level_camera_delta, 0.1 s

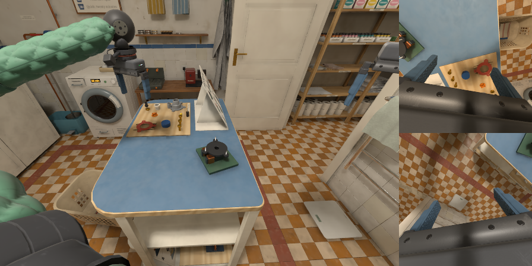R 406 158 315, 0 100 0, -77 0 64, 110. L -245 228 577, -1 100 0, -90 0 44, 110. Base. Head 26 36. Camera 1373, 0 59 81, 100 0 0

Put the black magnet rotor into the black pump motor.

R498500501500500500500 L499501500500500500500 B490546452
